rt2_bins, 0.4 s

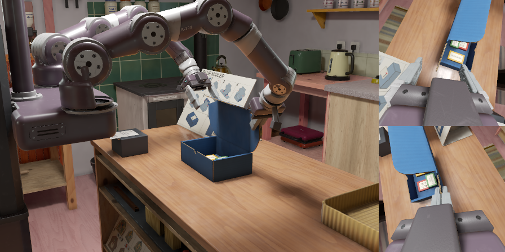R 600 -140 180, 14 67 -73, 98 -20 1, 6. L 607 160 195, 10 -67 -73, -99 -14 0, 94. Base. Camera -184 -1110 516, 47 84 -26, 87 -49 -1

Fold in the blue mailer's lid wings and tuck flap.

0 128 128 128 128 128 128 255 129 119 118 128 130 127 0 128 128 128
